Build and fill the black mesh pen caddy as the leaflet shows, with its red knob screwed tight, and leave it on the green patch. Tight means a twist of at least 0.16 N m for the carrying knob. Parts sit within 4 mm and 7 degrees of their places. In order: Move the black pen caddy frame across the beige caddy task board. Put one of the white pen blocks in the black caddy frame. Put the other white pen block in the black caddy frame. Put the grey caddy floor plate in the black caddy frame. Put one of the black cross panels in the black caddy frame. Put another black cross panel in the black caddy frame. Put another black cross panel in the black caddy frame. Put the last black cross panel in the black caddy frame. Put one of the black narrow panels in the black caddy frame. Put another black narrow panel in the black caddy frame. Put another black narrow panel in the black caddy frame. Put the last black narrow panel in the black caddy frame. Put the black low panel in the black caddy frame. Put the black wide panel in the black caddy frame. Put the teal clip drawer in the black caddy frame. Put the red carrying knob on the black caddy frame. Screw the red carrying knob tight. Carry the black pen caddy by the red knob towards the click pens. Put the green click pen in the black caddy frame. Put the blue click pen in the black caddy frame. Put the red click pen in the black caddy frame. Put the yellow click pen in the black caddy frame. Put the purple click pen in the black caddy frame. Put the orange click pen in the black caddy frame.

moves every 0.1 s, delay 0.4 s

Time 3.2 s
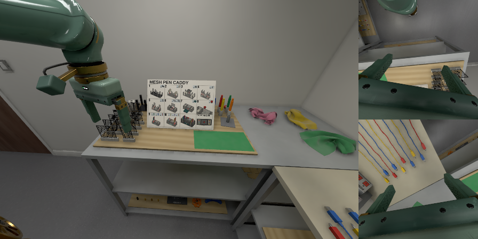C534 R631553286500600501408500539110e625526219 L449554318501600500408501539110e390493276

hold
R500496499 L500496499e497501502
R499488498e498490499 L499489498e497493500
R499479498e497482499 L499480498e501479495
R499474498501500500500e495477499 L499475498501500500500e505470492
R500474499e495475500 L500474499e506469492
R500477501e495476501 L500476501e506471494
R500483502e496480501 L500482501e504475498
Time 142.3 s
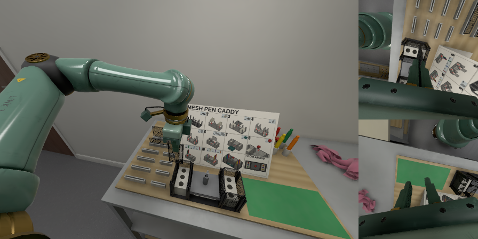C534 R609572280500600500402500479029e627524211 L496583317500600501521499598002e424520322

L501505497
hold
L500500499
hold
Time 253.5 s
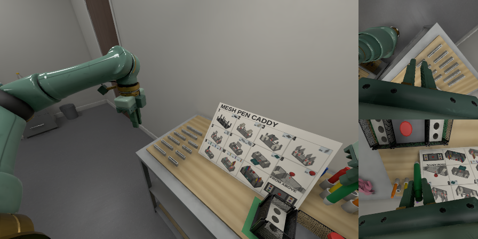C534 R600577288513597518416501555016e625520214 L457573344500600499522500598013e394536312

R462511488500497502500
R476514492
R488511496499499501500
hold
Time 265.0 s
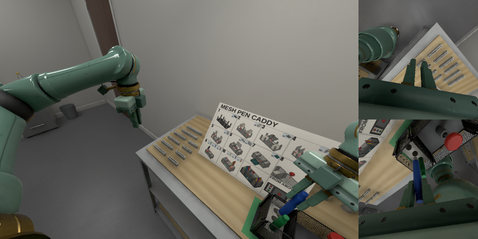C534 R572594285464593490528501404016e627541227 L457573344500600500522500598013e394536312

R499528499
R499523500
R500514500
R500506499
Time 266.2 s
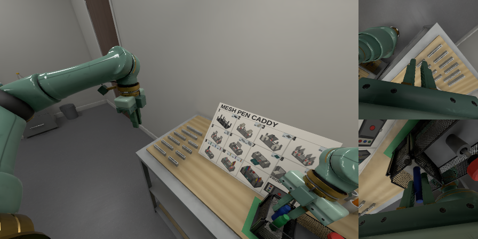C534 R572611285464593490528501404016e627548228 L457573344500600500522500598013e394536312

hold
hold
R500483500
R500465500
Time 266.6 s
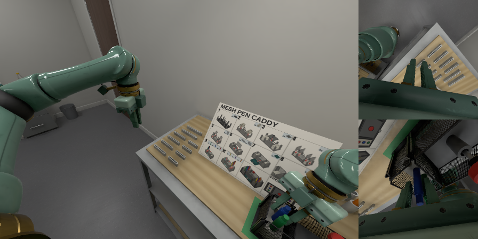C534 R572612285464593490528501404027e627548228 L457573344500600500522500598013e394536312

R503454501500502500500
R507454501500505500500
R517468504500510500500
R526486507499516500506
R531496508499519500500
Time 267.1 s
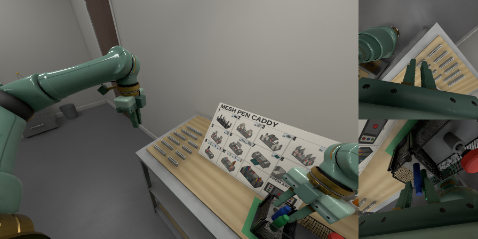C534 R572605285464593491528501404027e627545228 L457573344500600499522500598013e394536312

R532498509500520500500
R532497509500520500500e503497485
R532497508500520500500
R532497508500520499500
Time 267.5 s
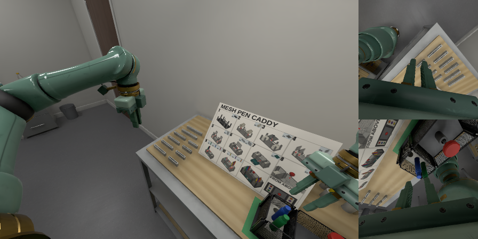C534 R579591287463593496514501401033e628539223 L457573344501600500522500598013e394536312

R532497508500520499500
R532496508500519500500
R532497508500519500500
R532497509500520500500
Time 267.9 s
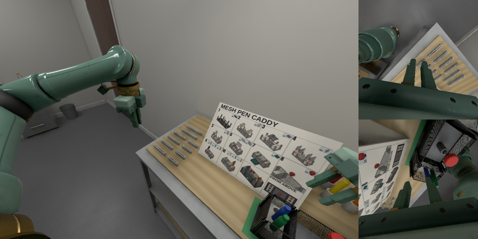C534 R592590290463593507485501401033e629538217 L457572344500600500522500598013e394536312

R532498509500520500500
R532498510500520499500
R532499511500519499500
R532500512500519499500
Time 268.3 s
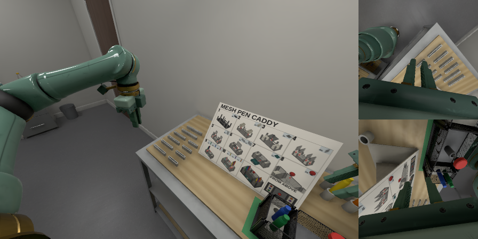C534 R606588294466593517458501409033e630539213 L457572344500600500522500598013e394536312

R531501512500520500500
R531501512500520500500
R531501512501520499500e499496507
R531502513501520499500
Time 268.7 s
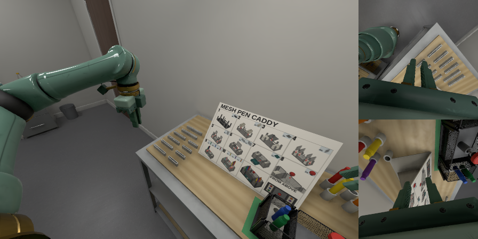C534 R621588299473593526431500428033e630539213 L457572344500600500522500598013e394536312

R531501513500519499500
R531501512500519500500
R531503513500520500500
R529509519501520499500
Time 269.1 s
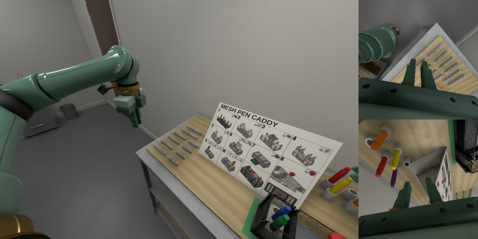C534 R633588303480593532415500448033e629539215 L457573344500600500522500598013e394536312

R525515526501519499500
R518521525500515499500
R511523519500510499500
R505515509500505499500
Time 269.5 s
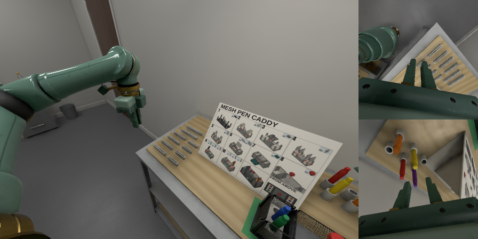C534 R646589309490593536403499474033e628538221 L457573344500600500522500598013e394536312

hold
hold
hold
hold
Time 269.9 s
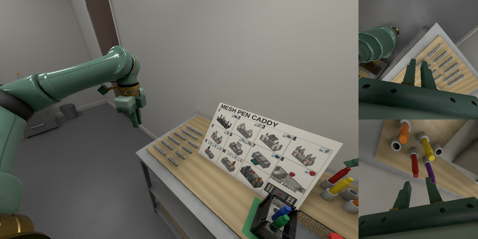C534 R655597318498593538400500495033e625542232 L457573344500600500522500598013e394536312

hold
R500510499501500500500
R500521499
R500527499e499509499
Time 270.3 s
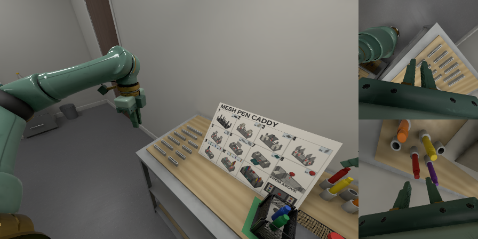C534 R655599319499593538400500497033e625542233 L457573344500600500522500598013e394536312

R499526499e499508500
R499521499
R500514499
R500507500
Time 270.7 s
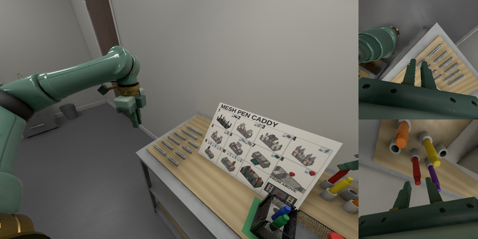C534 R655604319499592538400500497033e625544233 L457573344500600500522500598013e394536312

hold
hold
R500499499500501499467
hold
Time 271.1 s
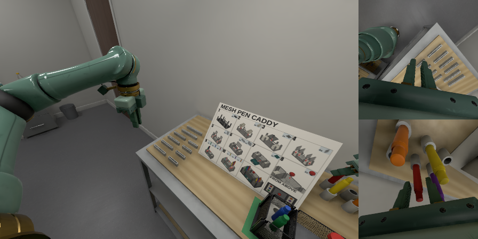C534 R655613318499592538400500497033e625548234 L457573344500600500522500598013e394536312

R500499499500500500500
hold
hold
hold
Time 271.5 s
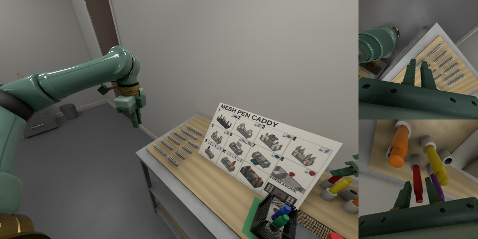C534 R655613319500592538400501498016e625548234 L457573344500600500522500598013e394536312

hold
hold
hold
R499499499
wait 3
R500486499
R500472499
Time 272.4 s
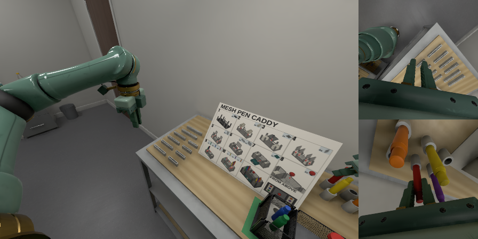C534 R655613318500592538400501497016e625548233 L457573344500600499522500598013e394536312

R500462499
R499460500
R500454500
R499450499e498477498
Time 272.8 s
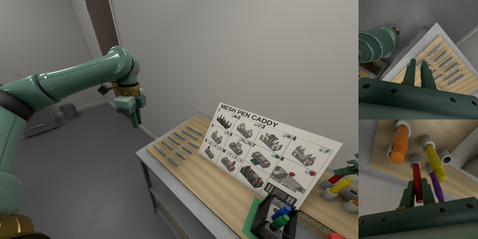C534 R655609318500592539400501497016e625547233 L457573344500600499522500598013e394536312

R496450491500502500500e501475489
R489453483500505500500e504477477
R478465475500508500500e506481465
R467478471500511500500
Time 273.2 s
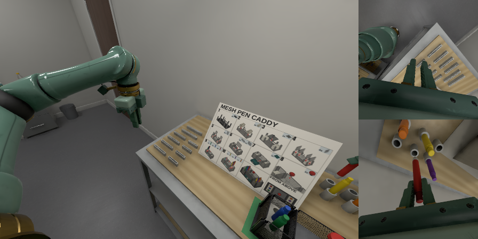C534 R655591318500592539400501497016e625540231 L457573344500600499522500598013e394536312

R457492473499513501500
R452497479499514502500
R449502481499515501500
R448502481499515501500
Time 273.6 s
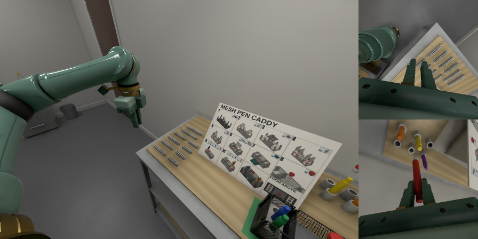C534 R649574311504592539400502506016e627530222 L457573344500600499522500598013e394536312

R449502481499515501500
R449502481499515501500
R449502482499515501500
R448502482499515501500
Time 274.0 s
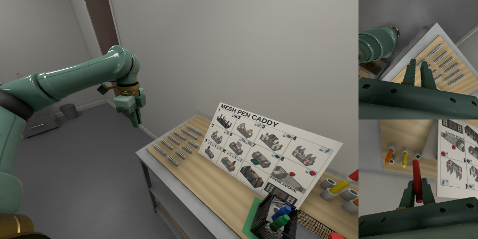C534 R629573302512592538404501527016e628528210 L457572344500600499522500598013e394536312

R448502481499515501500
R449503483499515501500e485469521
R449508491499514501500e480468533
R452515499499512501500
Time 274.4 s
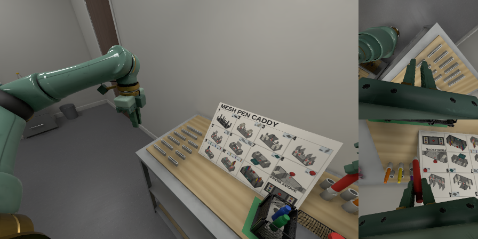C534 R608573294519592534412500548016e627523209 L457572344500600499522500598013e394536312

R465521504500508501500
R479522505500505501500
R491515502
R497506500
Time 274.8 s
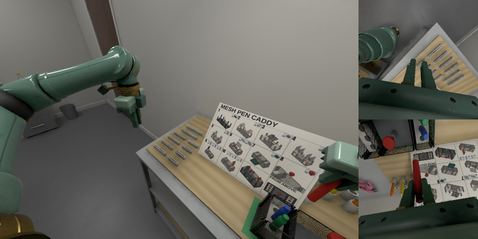C534 R587576290525592529424500565016e621512219 L457573344500600500522500598013e394536313

hold
hold
R500510500501499500500
R500522500
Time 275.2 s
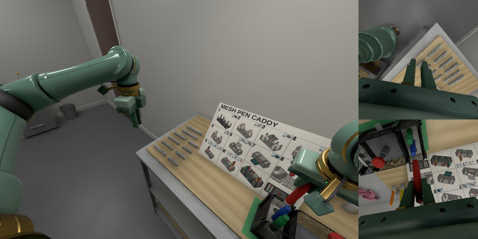C534 R579583291526593527428500570016e615509231 L457573344500600500522500598013e394536312

R500531500
R500532500
R500527499
R500521499
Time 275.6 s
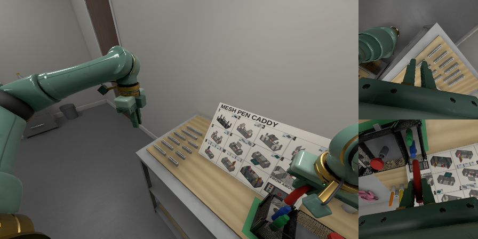C534 R579586292526592528428499569016e616510231 L457573344500600500522500598013e394536312

R500525499
R500531500
R499528500e503524510
R499519500e506523504
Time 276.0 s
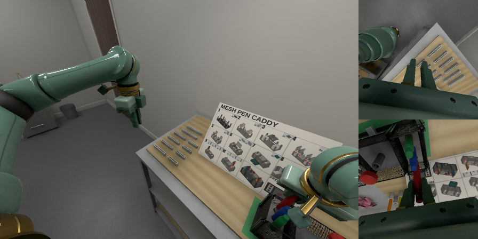C534 R579599292526592528428499569016e617518237 L457573344500600500522500598013e394536312

R500509499501499500500e505517500
hold
R500502499500500500500
hold
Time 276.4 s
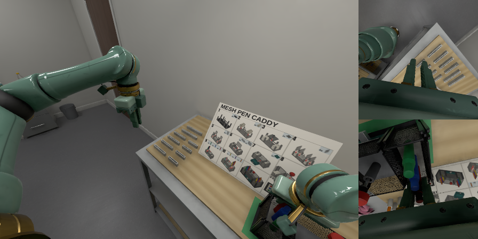C534 R579610292526592528428500569016e618524240 L457573344500600499522500598013e394536312

hold
R500502500500500500511
hold
R500502500
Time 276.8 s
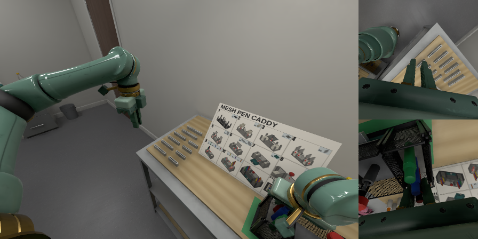C534 R579611292526592529427499569016e619529241 L457573344500600499522500598013e394536312

hold
R500499499
hold
hold
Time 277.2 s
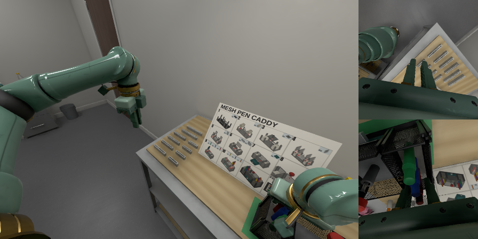C534 R579612292526592529427499569027e619529241 L457573344500600499522500598013e394536312

hold
R500484500
R500467500
R502454500
R508454500498500501500
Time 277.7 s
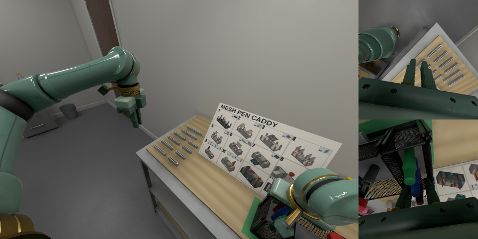C534 R579612292526592529427499569027e619529241 L457573344500600500522500598013e394536312

R526468502496500503500
R543485504495500505506
R553495505494500506500
R554497505493500506500
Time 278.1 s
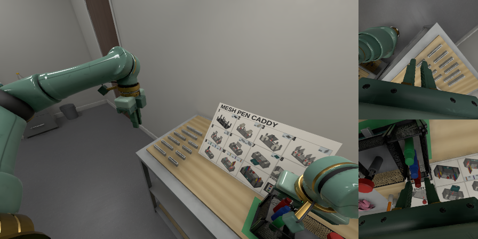C534 R580597292526592529427499569027e619519234 L457573344500600499522500598013e394536312

R552497505493501505500
R552497505494501505500
R553497505494500505500
R553498505494500505500
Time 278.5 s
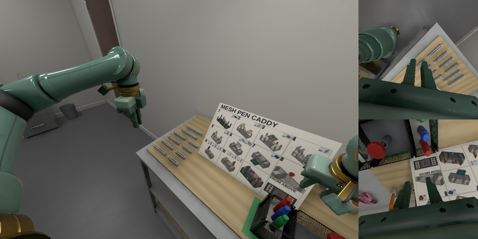C534 R595591293520595523427499568033e624523223 L457573344500600499522500598013e394536312

R553499507494500505500
R551502511494500505500
R545509519495500505500
R537516525495500504500
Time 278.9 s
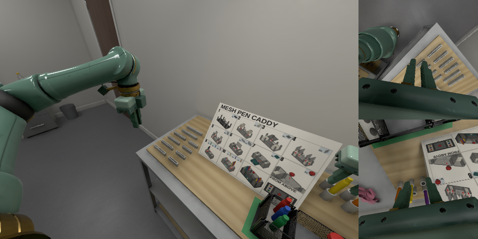C534 R617590295512598513427499569033e627527218 L457573344501600500522500598013e394536312

R525522523497500502500
R513523517498500500500
R505515509
hold
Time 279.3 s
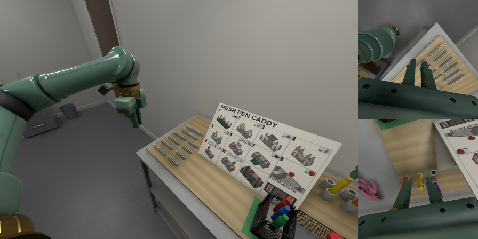C534 R638591300503600505427499569033e625531227 L457573344500600500522500598013e394536312

R499500501501500499500
hold
R499501500
R499509500
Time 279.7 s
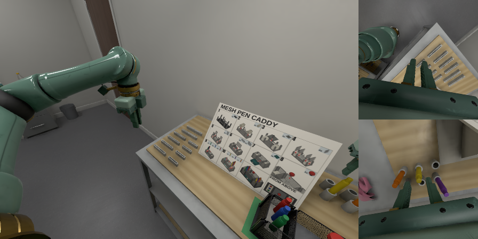C534 R646600307500600500427500569033e621537240 L457573344500600500522500598013e394536312

R499519500501500499500
R499525500
R499525499
R499520499
